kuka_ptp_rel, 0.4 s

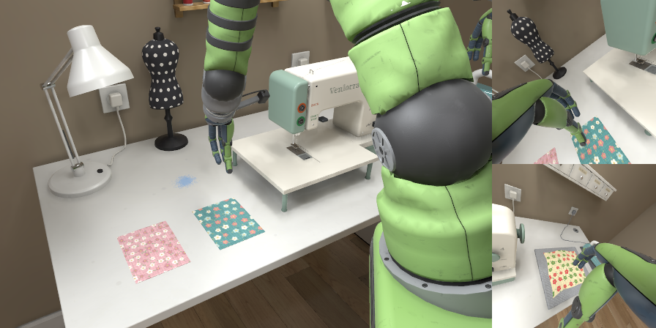R joints -38 49 -22 83 -35 27 49, 740 13 317, 0 0 -100, 100 0 0, 118, tips 15 -28 141, 23 110 144, 6 110 144. L joints 23 21 -35 131 145 21 -160, 382 584 147, -3 -7 -100, -81 -59 6, 34, tips 15 -16 147, 23 -65 144, 6 -65 144. Torso joints 519. Camera -355 335 608, 83 22 -51, 26 -97 -1

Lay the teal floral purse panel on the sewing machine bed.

R: PTP_REL {A1 -0.05, A2 -0.06, A3 -0.03, A4 0.07, A5 -0.02, A6 -0.01, A7 0.03}
L: PTP_REL {A1 -3.32, A2 12.14, A3 -6.91, A4 -2.22, A5 0.77, A6 7.67, A7 10.07}
L: GRIP(34.2)
